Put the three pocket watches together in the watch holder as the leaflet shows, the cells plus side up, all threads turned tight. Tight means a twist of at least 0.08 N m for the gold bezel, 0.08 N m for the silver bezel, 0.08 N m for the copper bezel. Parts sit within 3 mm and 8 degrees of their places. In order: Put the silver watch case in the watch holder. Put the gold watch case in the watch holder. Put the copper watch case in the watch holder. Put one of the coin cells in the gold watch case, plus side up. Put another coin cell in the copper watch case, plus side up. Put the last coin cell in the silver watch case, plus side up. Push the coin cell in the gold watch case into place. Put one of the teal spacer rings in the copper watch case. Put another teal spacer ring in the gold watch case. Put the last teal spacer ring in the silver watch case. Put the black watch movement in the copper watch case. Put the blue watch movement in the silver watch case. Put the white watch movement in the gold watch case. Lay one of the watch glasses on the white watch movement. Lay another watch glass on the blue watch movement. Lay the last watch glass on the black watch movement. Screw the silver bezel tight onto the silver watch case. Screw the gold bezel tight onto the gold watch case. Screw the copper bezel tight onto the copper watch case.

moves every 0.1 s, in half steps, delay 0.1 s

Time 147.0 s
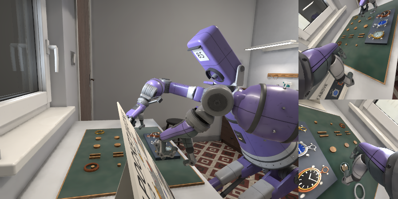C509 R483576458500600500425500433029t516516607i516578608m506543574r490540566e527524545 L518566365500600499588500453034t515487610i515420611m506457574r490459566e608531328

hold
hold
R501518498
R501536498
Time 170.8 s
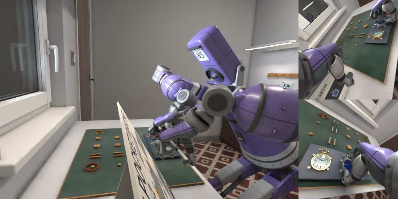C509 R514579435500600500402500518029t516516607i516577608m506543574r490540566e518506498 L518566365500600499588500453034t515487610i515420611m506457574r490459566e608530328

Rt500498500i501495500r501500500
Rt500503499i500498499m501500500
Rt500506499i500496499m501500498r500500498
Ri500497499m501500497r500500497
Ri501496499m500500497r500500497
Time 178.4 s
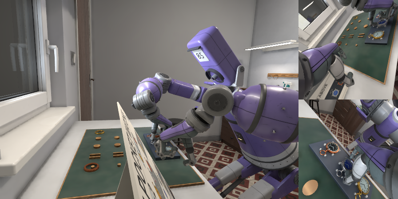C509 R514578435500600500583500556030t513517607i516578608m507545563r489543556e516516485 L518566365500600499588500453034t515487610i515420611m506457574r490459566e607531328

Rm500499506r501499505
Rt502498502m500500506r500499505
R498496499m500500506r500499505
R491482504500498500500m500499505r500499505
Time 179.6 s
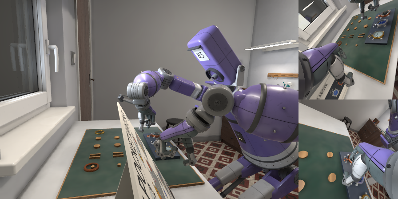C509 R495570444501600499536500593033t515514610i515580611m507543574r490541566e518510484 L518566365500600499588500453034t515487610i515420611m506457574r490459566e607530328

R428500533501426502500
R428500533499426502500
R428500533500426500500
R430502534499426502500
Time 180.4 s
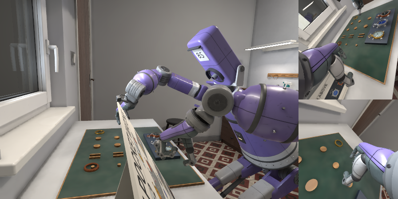C509 R466570458501600500438500578033t515514610i515580611m507543574r490541566e518507501 L518566365500600499588500453034t515487610i515420611m506457574r490459566e607531328

R430508534499426502500e497528576
R430512534499426502500e501530575
R430512532498426501500e503530568
R430514532498426501500e502534557
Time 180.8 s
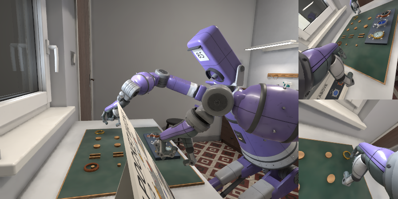C509 R451572465500600501407500538033t515514610i515580611m507543574r490541566e518511515 L518566365500600499588500453034t515487610i515420611m506457574r490459566e608531328

R432518532498426501500e501536546
R440518526499426502500
R452520523499428502500
R466522517498442501500
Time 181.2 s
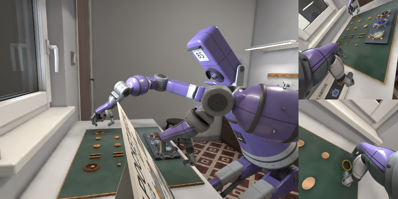C509 R439575471501600501401501486033t515514610i515580611m507543574r490541566e518518524 L518566365500600499588500453034t515487610i515420611m506457574r490459566e607531328

R478520510498460501500
R490512505499480502500
R498504501
hold
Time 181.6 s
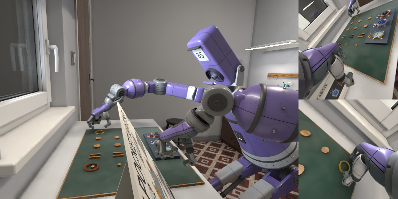C509 R435578473500600500407500463033t515514610i515580611m507543574r490541566e517524526 L518566365500600499588500453034t515487610i515420611m506457574r490459566e607531328

hold
hold
R501516498
R501532498
R501534498
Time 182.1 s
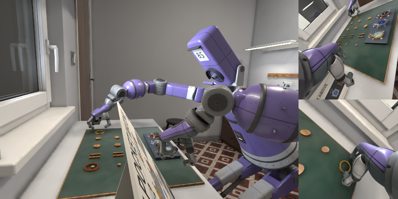C509 R435580472500600500407500463033t515514610i515580611m507543574r490541566e517525526 L518566365500600499588500453034t515487610i515420611m506457574r490459566e607531328

R501524498t501502497i501497497
R501514498t500501500i500498499
R500508500t501505499i501495498m500500498r500500498
R500504500t500501500i500499500m500500501r500499500
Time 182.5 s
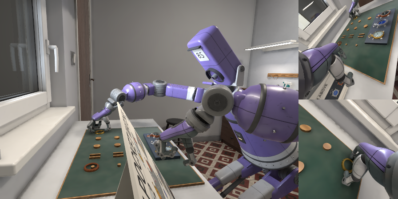C509 R435585472500600500407500463030t515516609i516577609m507543573r490541565e517527526 L518566365500600499588500453034t515487610i515420611m506457574r490459566e607531328

Rt500504499i500497499m500500499r500500499
Rm500500497r500500498
R500502500r500500497
Rt501504498i501497498m500500497r500500497
Rt501503498m500500498r500501498
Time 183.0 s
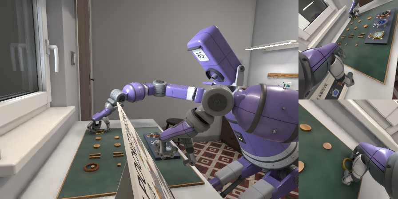C509 R435585472500600500407500463027t515518608i516576608m507544571r490540563e517527526 L518566365500600499588500453034t515487610i515420611m506457574r490459566e607531328

Rt501505498i501495498
Rm500500499r500501499
Rt500506499i500494499m500500498r500501498
Ri500493498
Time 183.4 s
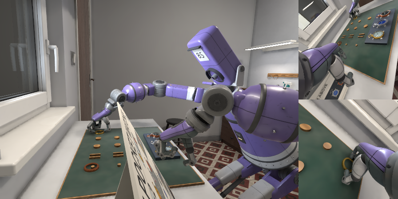C509 R435585472500600500407500463027t516518607i516576608m507544568r490542560e517527526 L518566365500600499588500453034t515487610i515420611m506457574r490459566e607531328

Rt500507498i501492498m500501498r500500498
R502494501
R502484499t500509498i501491498m500501498r500501498
R516470488498496499500
R542460470498494499500m500500497r500501498
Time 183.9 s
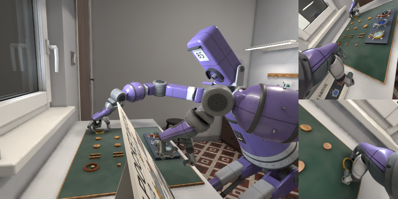C509 R435584472500600500407500463027t516518607i516576608m507545566r490542558e517527527 L518566365500600499588500453034t515487610i515420611m506457574r490459566e607531328

R565458456500488500500
R583464445500482500500e513466520
R588474440501478498500e511470512
R591478437501476498500
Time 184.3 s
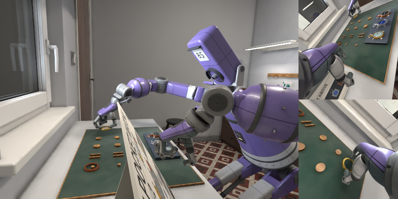C509 R449575462499600500411499454027t516518607i516576608m507545563r490543556e520519531 L518566365500600499588500453034t515487610i515420611m506457574r490459566e608530328

R594482434501476498500
R594484434500476500500
R593490437500476500500
R596490434501474498500
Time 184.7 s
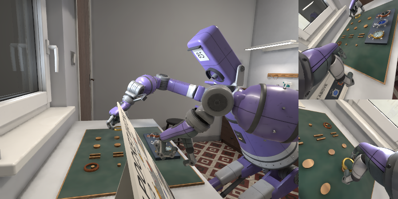C509 R466572451500600500419500441027t516518607i516576608m507545563r490543556e521517532 L518566365500600499588500453034t515487610i515420611m506457574r490459566e607530328

R594492434499476498500e498478479
R592494435499476498500e495482474
R594498436500476500500e493484467
R594500436500476500500e490490462
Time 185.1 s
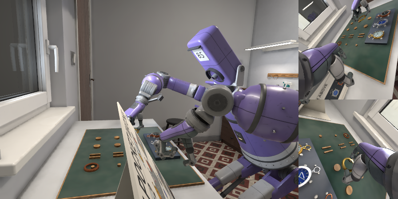C509 R488570435500600500432500426027t516518607i516576608m507545563r490543556e520512526 L518566365500600499588500453034t515487610i515420611m506457574r490459566e607531328

R594504436500476500500e490488455
R594508436501476498500e489490451
R591512439501476498500e489494445
R583520443499480498500e488502447
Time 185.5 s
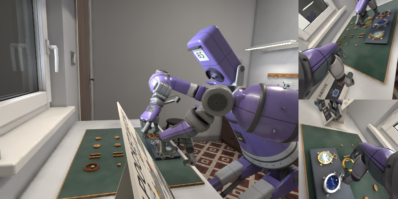C509 R505571424499600500444500417027t516518607i516576608m507545563r490543556e519511519 L518566365500600499588500453034t515487610i515420611m506457574r490459566e607530328

R563526456498486499500
R534528475
R515522490
Ri502490496
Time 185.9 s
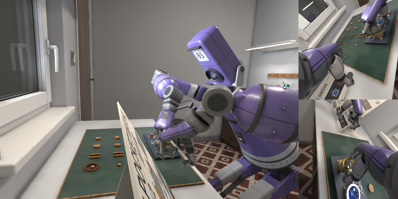C509 R518576415500600500453500412027t516518607i516576608m507545563r490543556e516512510 L518566365500600499588500453034t515487610i515420611m506457574r490459566e607531328

R500502500
hold
hold
R498504501
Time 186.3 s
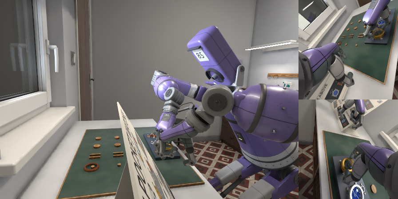C509 R519577414500600500453500412027t516518607i517576608m507545563r490543556e516512509 L518566365500600499588500453034t515487610i515420611m506457574r490459566e607531328

R498506501
R498508501
R500506500500502500500
R500504500500520500500
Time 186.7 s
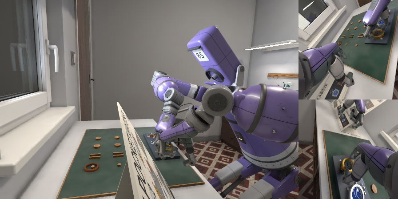C509 R518578415500600500453500412027t516518607i517576608m507545563r490543556e516513509 L518566365500600499588500453034t515487610i515420611m506457574r490459566e607531328

R500502500500544500500
R500502500502572501500
R500502500502592501500
R500500500500602500500e503502411
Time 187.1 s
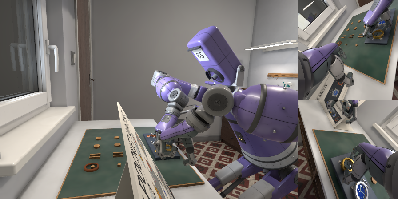C509 R518579415500600500424500435027t516518607i517576607m507545563r490543556e516511499 L518566365500600499588500453034t515487610i515420611m506457574r490459566e607531328

R500500500500606500500
R500500500500606500500
R501500498501608502500
R500500500501604502500e516528417
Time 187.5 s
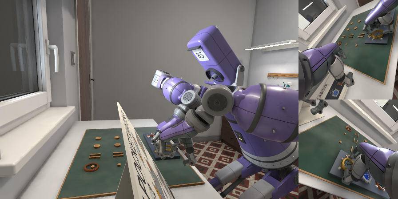C509 R518579415501600500400501505027t516518607i517576607m507545563r490543556e518513480 L518566365500600499588500453034t515487610i515420611m506457574r490459566e607531328

R500500500500606500500
R498502499500606500500
R498500499500604500500e521518442
R500500500500604500500e525498451
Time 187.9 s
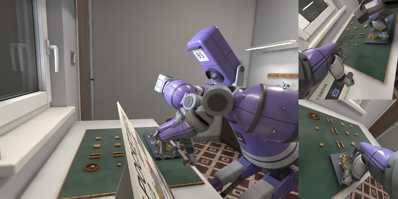C509 R519579414500600500431500572027t516518607i517576607m507545563r490543556e522519466 L518566365500600499588500453034t515487610i515420611m506457574r490459566e607531328

R498500499500606500500e524490459
R498500501502606501500e520496466
R498500501500604500500e511504478
R498500501499604502500
